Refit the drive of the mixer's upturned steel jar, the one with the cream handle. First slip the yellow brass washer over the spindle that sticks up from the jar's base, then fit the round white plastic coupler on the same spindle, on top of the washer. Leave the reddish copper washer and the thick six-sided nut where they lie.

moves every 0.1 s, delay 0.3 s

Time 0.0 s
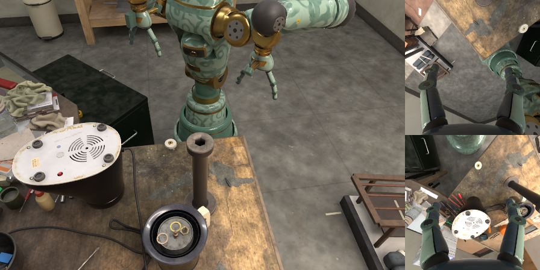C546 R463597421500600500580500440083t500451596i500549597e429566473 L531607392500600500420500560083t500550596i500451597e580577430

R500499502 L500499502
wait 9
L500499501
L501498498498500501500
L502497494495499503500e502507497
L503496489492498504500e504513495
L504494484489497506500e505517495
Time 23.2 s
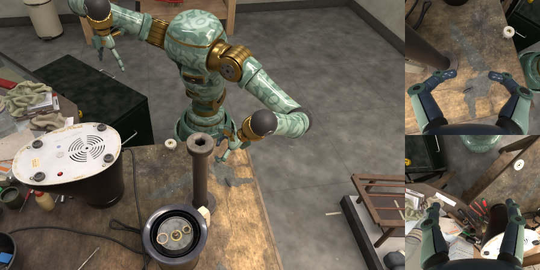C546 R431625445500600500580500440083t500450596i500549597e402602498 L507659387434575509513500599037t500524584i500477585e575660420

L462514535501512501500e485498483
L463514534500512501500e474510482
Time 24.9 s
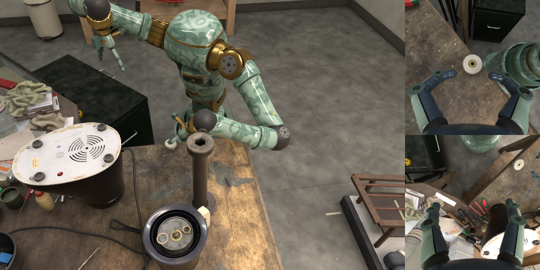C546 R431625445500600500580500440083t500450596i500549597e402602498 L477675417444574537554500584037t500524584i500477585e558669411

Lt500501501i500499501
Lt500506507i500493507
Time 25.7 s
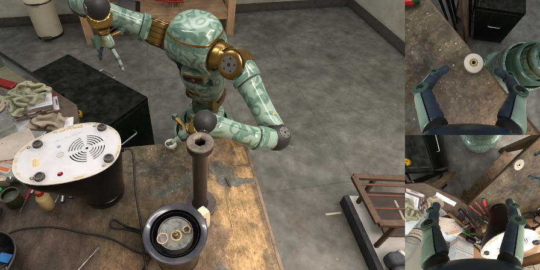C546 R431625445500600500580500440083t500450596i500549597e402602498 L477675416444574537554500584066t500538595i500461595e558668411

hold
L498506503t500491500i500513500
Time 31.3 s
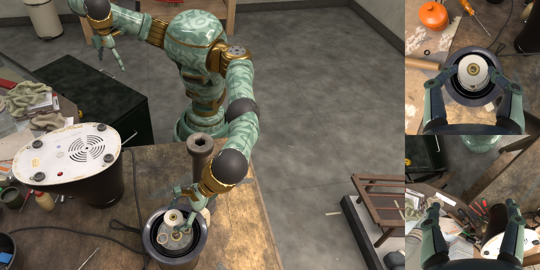C546 R431625445500600500580500440083t500450596i500549597e402601498 L485642325437575480469499595035t500524596i500478596e526628393

L500509503
L500504503
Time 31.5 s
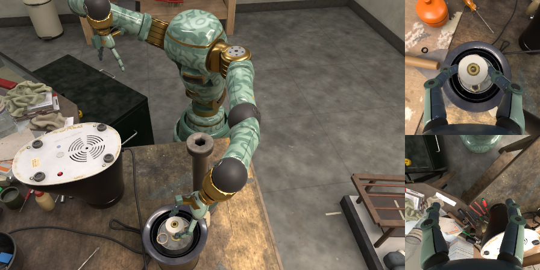C546 R431625445500600500580500440083t500450596i500549597e402601498 L485647325437575479468500595035t500524596i500478596e527632393

hold
hold
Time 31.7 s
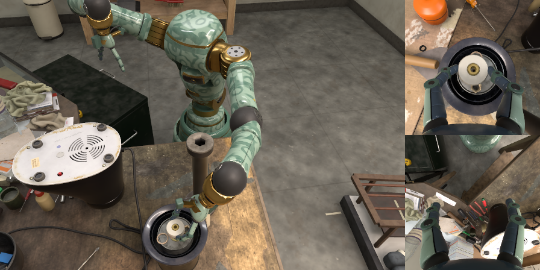C546 R431625445500600500580500440083t500450596i500549597e402601498 L485650325437575479468500595035t500524596i500478596e528635393

hold
hold
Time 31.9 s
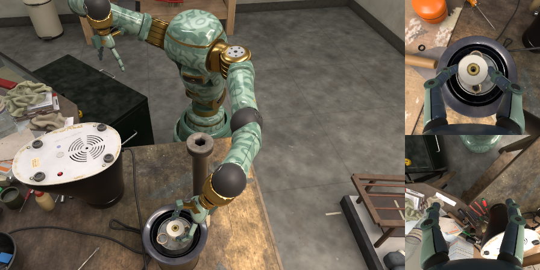C546 R431625445500600500580500440083t500450596i500549597e402601498 L485651325437575479468500595035t500524596i500478596e529637393

hold
L500499504
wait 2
L500499502
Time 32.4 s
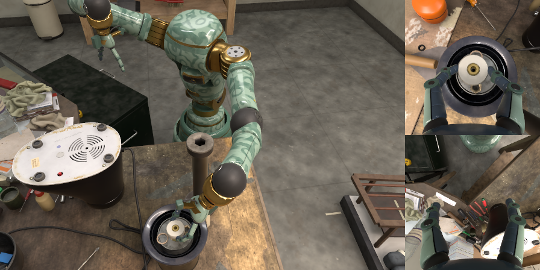C546 R431625445500600500580500440083t500450596i500549597e402601498 L485651325437575479468500595035t500524596i500478596e529637393

hold
hold
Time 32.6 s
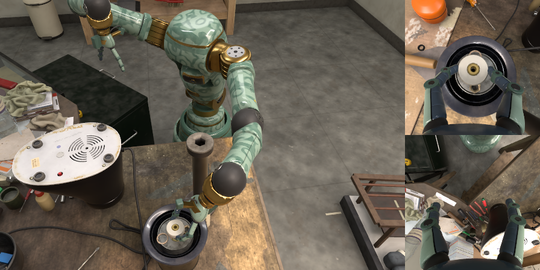C546 R431625445500600500580500440083t500450596i500549597e402601498 L485651326437575479468500595035t500524596i500478596e530637393

hold
hold
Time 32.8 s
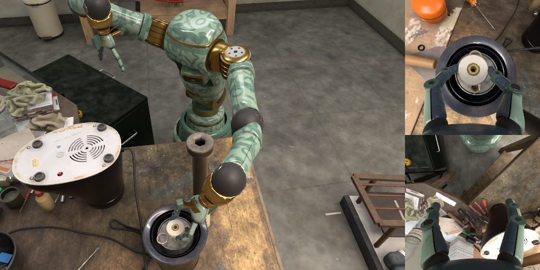C546 R431625445500600500580500440083t500450596i500549597e402601498 L485651325437575479468500595035t500524596i500478596e529637393

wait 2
L499501504497502498500
L499503506494503496500
L500504505492502495500
L500504504492501496500
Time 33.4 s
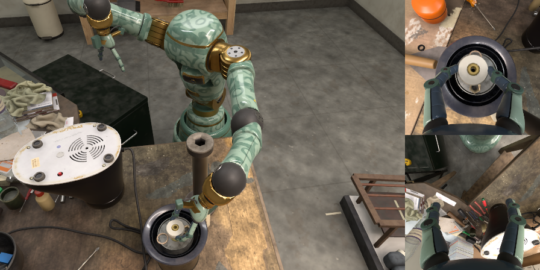C546 R431625445500600500580500440083t500450596i500549597e402601498 L485651325437575479468500595035t500524596i500478596e529637393

L500503503494501498500
L499502502
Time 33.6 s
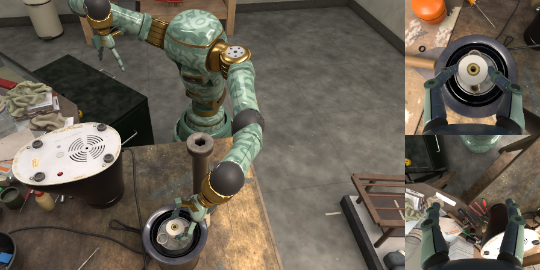C546 R431625445500600500580500440083t500450596i500549597e402601498 L485652326438575477471505595035t500524596i500478596e531639393

L500501501
L500501501
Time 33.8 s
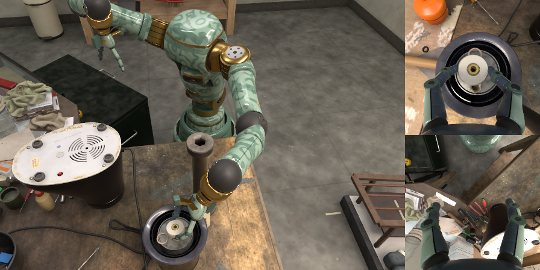C546 R431625445500600500580500440083t500450596i500549597e402601498 L485653327441576473471512595035t500524596i500478596e533641394

hold
L501500501
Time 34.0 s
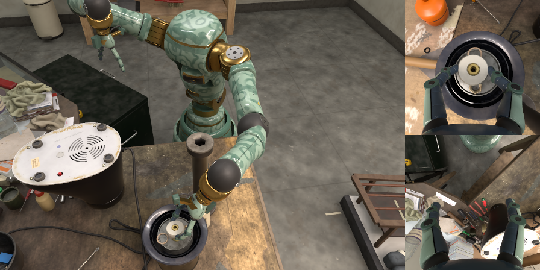C546 R431625445500600500580500440083t500450596i500549597e402601498 L484654327441576472472514595035t500524596i500478596e534642394

hold
L501500501501500501500
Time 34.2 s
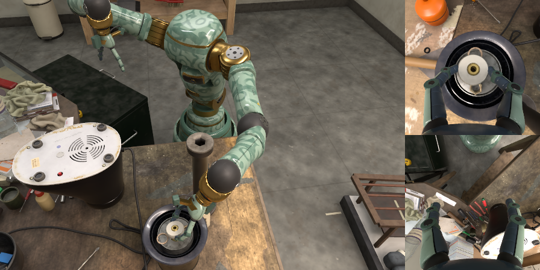C546 R431625445500600500580500440083t500450596i500549597e402601498 L484654326441575472472514595035t500524596i500478596e534642394

L501500500504499501500
L501500500507499502500
L500501500509500503500
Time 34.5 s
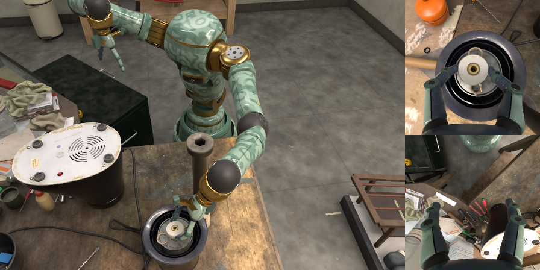C546 R431625445500600500580500440083t500450596i500549597e402601498 L484654326441575472472514595035t500524596i500479596e534642394

L500500501508500503500
L500499503505500501500
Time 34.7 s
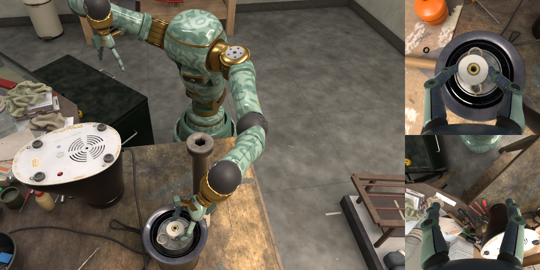C546 R431625445500600500580500440083t500450596i500549597e402601498 L485654326440576473472511595035t500524596i500479596e533641394

hold
hold
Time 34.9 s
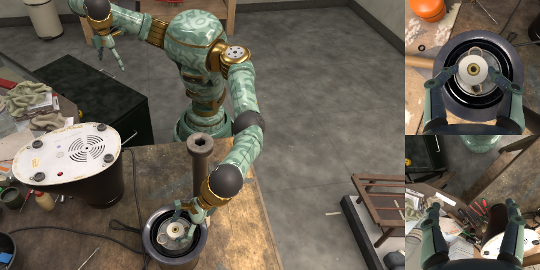C546 R431625445500600500580500440083t500450596i500549597e402601498 L485655326439576478471504596035t500524596i500479596e530639393

L501500503497500504500
L501501503495500508500
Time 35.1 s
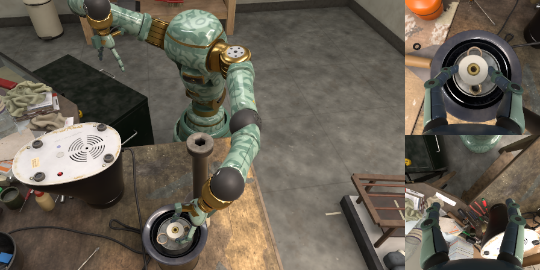C546 R431625445500600500580500440083t500450596i500549597e402601498 L485655326438576481471500596035t500524596i500479596e528638393

L501501503497500506500
hold
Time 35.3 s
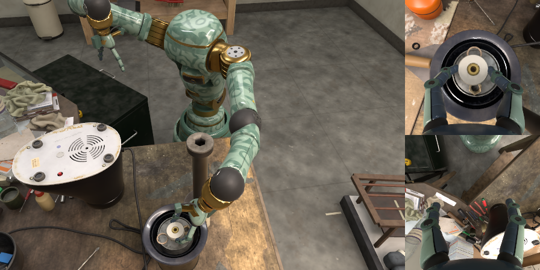C546 R431625445500600500580500440083t500450596i500549597e402601498 L485655326438576482471500596035t500524596i500478596e528638393

L500500502501500499500
L500501502502500496500
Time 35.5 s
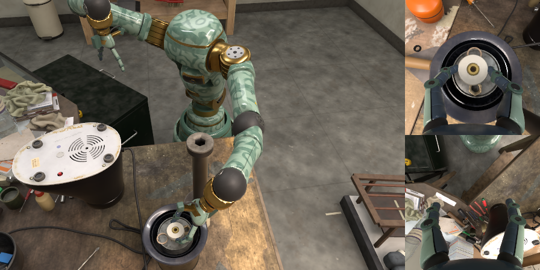C546 R431625445500600500580500440083t500450596i500549597e402601498 L485655326434572479471501596035t500524596i500478597e532641393

L499501502502500495500
L499501502502500495500
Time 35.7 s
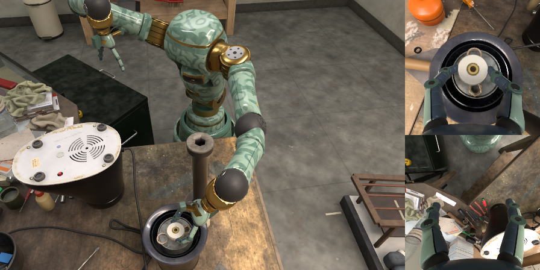C546 R431625445500600500580500440083t500450596i500549597e402601498 L485655326432571479471501596035t500524596i500478597e532642394

hold
L500500502501500499500
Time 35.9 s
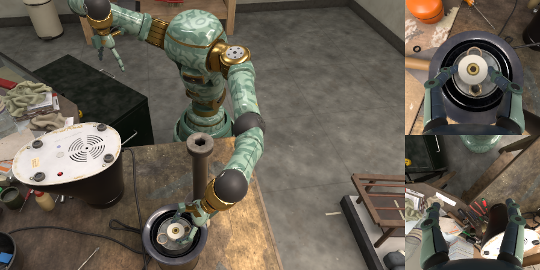C546 R431625445500600500580500440083t500450596i500549597e402601498 L485656326434573480471501596035t500524596i500478597e531641393

hold
hold
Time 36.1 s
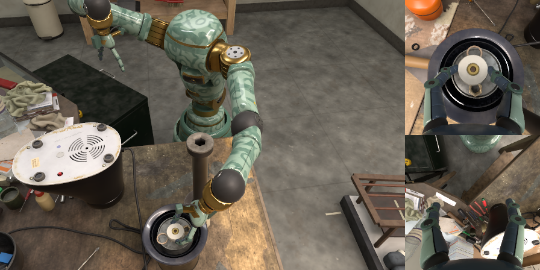C546 R431625445500600500580500440083t500450596i500549597e402601498 L485656326437575481471500596035t500524596i500478597e529639393

Lt500492498i500513497
Lt500497499i500505499
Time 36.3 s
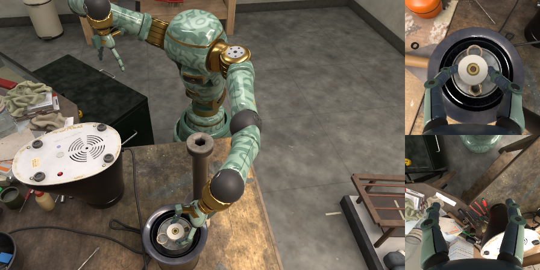C546 R431625445500600500580500440083t500450596i500549597e402601498 L485656326438576482471500596035t500524596i500478597e528639393

Lt500501500i500499500
Lt500503500i500497500
Lt500505500i500495500
Lt500509500i500489500
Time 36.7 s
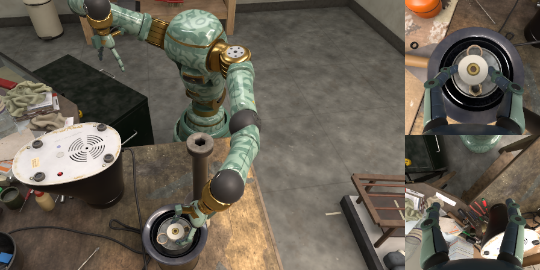C546 R431625445500600500580500440083t500450596i500549597e402601498 L485656326438576482471499596036t500525596i500478597e528639393

Lt500506500i500492500
hold
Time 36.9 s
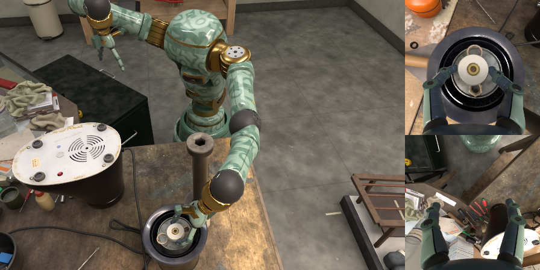C546 R431625445500600500580500440083t500450596i500549597e402601498 L485657326438576482471499596040t500526596i500476597e528639393

hold
hold
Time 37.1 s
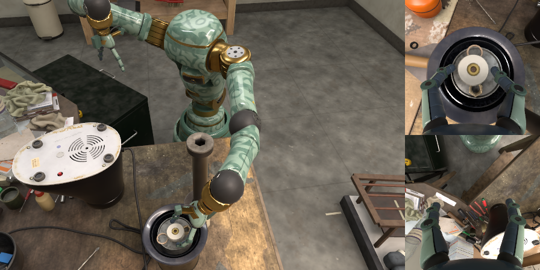C546 R431625445500600500580500440083t500450596i500549597e402601498 L485657326438576482471499596051t500532596i500470597e528639393

L500498503
L500492503
L501484502
L500475503
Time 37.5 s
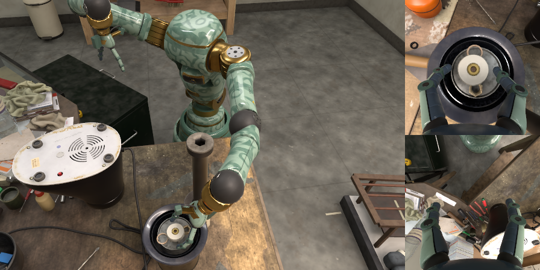C546 R431625445500600500580500440083t500450596i500549597e402601498 L485657326438576482471499596055t500533596i500468597e528639393

L500468504
L501462507
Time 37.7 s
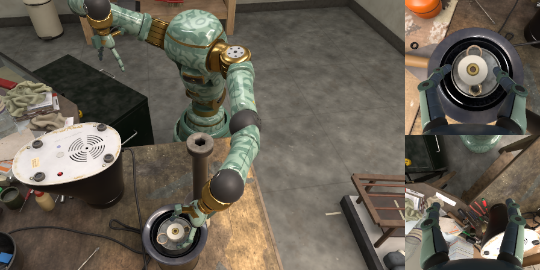C546 R431625445500600500580500440083t500450596i500549597e402601498 L485655326438576482471499596055t500533596i500468597e528638393

L501459510
L501460511
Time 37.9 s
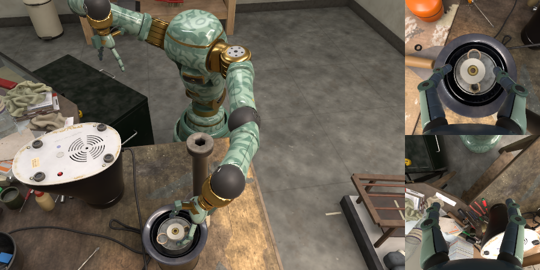C546 R431625445500600500580500440083t500450596i500549597e402601498 L485651326438576482471499596055t500533596i500468597e527635393

L501466511
L501480508
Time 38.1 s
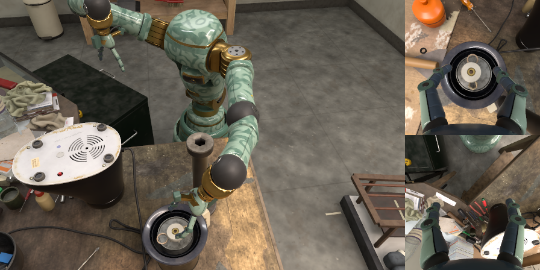C546 R431625445500600500580500440083t500450596i500549597e402601498 L485643327438576482471499596055t500533596i500468597e526630393

hold
hold
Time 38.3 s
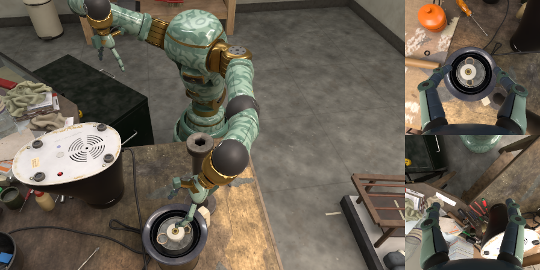C546 R431625445500600500580500440083t500450596i500549597e402601498 L485634328438576482471500596055t500533596i500468597e525625394

L500499503
hold
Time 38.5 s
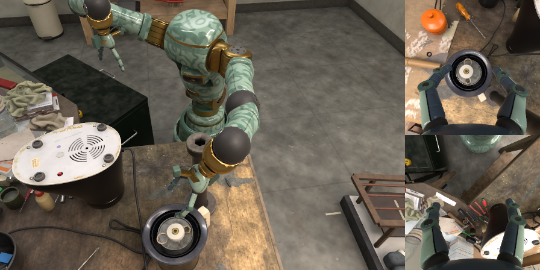C546 R431625445500600500580500440083t500450596i500549597e402601498 L485629330438576482471500596055t500533596i500468597e525622394

hold
L501500502
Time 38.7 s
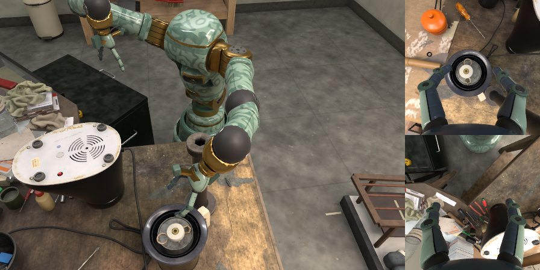C546 R431625445500600500580500440083t500450596i500549597e402601498 L485629330438576482471499596055t500533596i500468597e525622394

hold
hold
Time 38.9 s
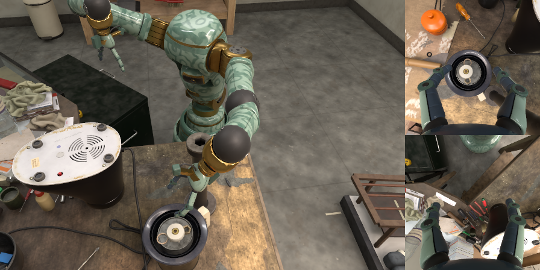C546 R431625445500600500580500440083t500450596i500549597e402601498 L485629330438576482471499596055t500533596i500468597e525622394

L500499503
hold
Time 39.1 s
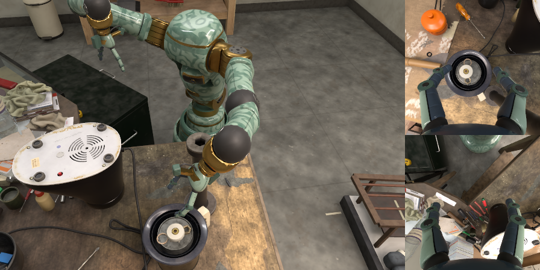C546 R431625445500600500580500440083t500450596i500549597e402601498 L485629330438576482471499596055t500533596i500468597e525622394

hold
hold
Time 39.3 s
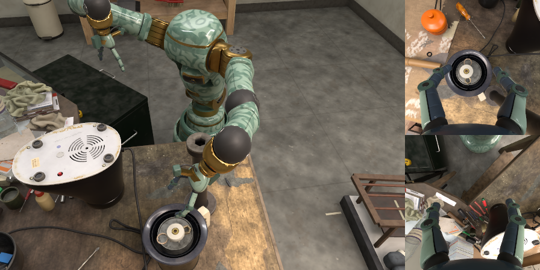C546 R431625445500600500580500440083t500450596i500549597e402601498 L485629330438576482471499596055t500533596i500468597e525622394

hold
hold
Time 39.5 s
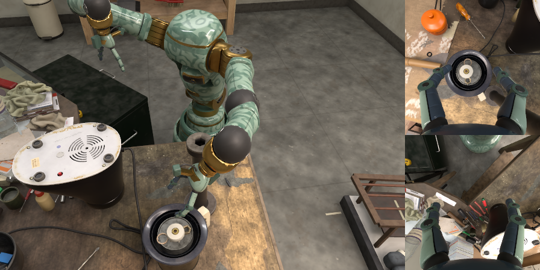C546 R431625445500600500580500440083t500450596i500549597e402601498 L485629330438576482471499596055t500533596i500468597e525622394

hold
hold
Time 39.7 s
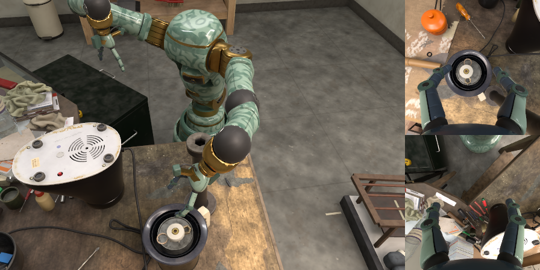C546 R431625445500600500580500440083t500450596i500549597e402601498 L485629330438576482471499596055t500533596i500468597e525622394

hold
hold
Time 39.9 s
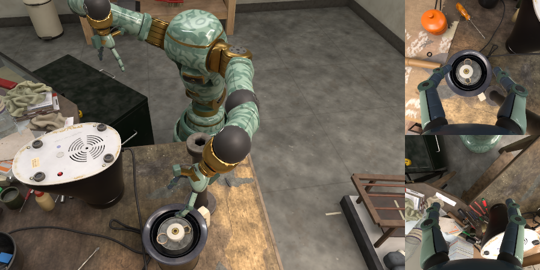C546 R431625445500600500580500440083t500450596i500549597e402601498 L485629330438576482471499596055t500533596i500468597e525622394

done
